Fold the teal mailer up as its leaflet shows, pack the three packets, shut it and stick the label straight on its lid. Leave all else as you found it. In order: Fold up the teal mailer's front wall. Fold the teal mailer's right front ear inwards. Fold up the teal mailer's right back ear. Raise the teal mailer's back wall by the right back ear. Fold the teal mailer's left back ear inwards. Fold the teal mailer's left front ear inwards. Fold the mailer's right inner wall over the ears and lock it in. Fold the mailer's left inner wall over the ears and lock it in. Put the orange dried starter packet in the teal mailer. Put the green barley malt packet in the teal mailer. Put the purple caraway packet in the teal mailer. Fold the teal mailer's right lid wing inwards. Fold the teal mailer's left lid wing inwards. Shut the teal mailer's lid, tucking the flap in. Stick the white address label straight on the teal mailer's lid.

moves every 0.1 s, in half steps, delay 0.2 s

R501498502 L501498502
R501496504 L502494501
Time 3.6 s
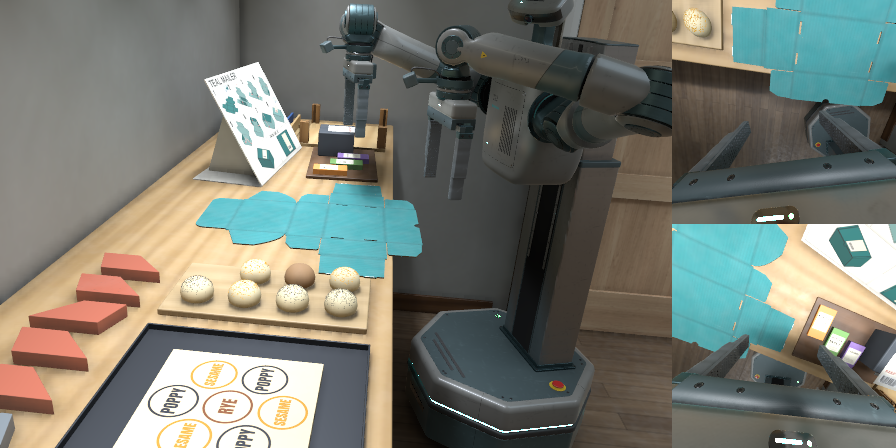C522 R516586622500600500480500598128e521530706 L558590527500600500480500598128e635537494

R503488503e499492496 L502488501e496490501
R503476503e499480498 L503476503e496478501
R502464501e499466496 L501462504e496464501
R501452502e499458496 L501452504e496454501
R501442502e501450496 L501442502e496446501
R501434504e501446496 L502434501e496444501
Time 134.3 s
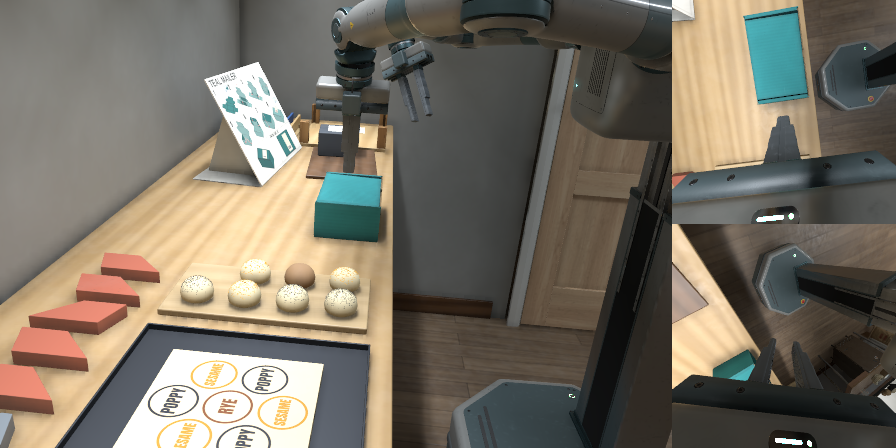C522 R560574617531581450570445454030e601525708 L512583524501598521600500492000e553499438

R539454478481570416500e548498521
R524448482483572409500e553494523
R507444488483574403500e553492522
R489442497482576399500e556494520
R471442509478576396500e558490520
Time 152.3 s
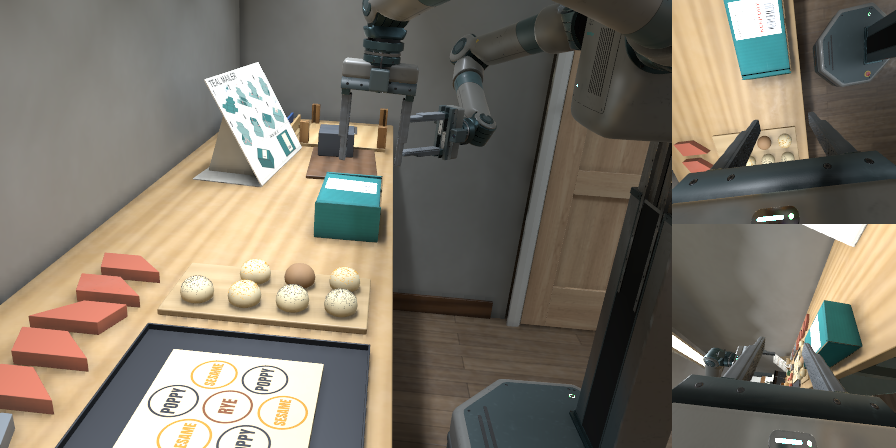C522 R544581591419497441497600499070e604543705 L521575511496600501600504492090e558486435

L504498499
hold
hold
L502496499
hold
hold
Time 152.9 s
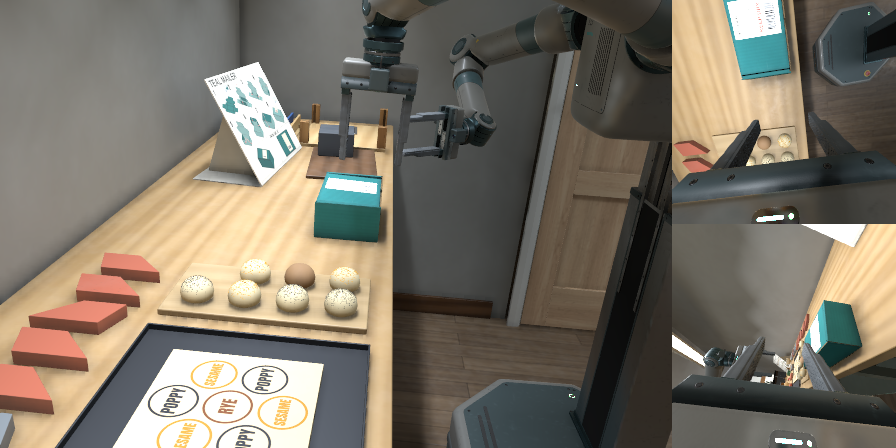C522 R544581591419497441497600499070e604543705 L521574511496600500600504492090e558486435

hold
hold
hold
hold
hold
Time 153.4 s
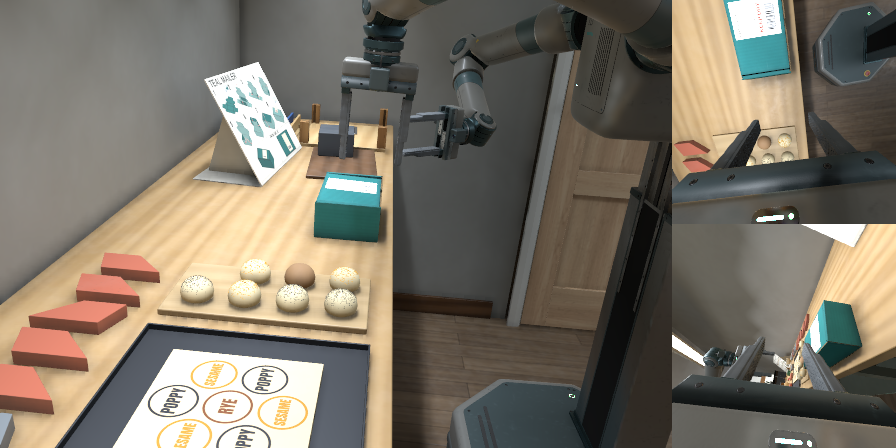C522 R544581591419497441497600499070e604543705 L521574511496600500600504492090e558486435

hold
hold
hold
hold
hold
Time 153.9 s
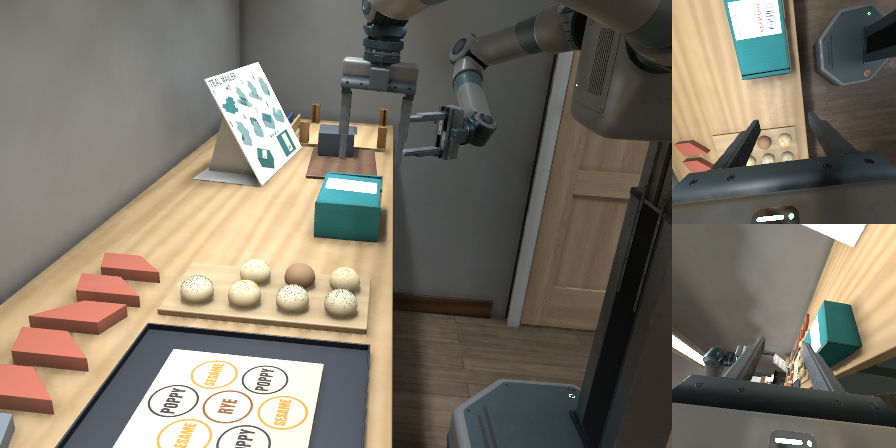C522 R544581591419497441497600499070e604543705 L521574511496600500600504492090e558486435

done
